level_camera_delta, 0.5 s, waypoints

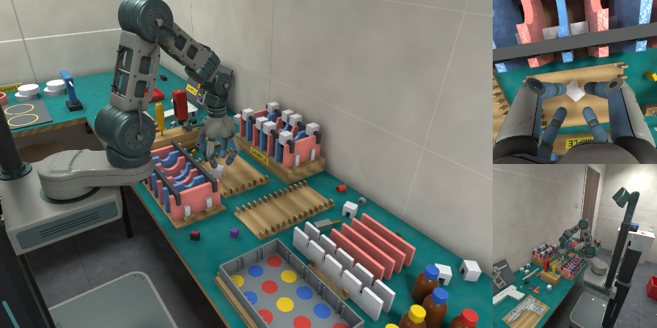R -87 622 1037, 0 100 0, 34 0 94, 48, tips 0 -33 157, 36 0 158, 0 34 158, -35 0 158. Base. Camera 699, 0 53 85, 100 -1 0

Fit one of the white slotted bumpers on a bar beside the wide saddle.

R500507500500500500496t500502500i497500500m500498500r503500500 B500500500
